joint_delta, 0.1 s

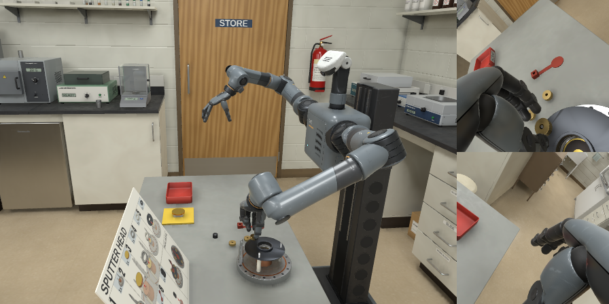R joints 72 101 -50 111 -88 71 -147, 521 -272 290, 1 -1 -100, 100 0 1, 96, tips 17 -13 122, 29 106 123, 6 107 125, -18 107 121. L joints 51 105 -77 87 -31 71 73, 454 426 105, 2 0 -100, -12 99 -1, 28, tips 17 -24 123, 26 -69 124, 6 -69 125, -13 -40 67. Torso joints 557. Base. Camera 636 1342 681, -10 -94 -33, -99 10 2

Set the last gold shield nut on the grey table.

R500500500499500500499500 L543389524382383711325499t500500500i500499500m500500500r500500500 B500500500
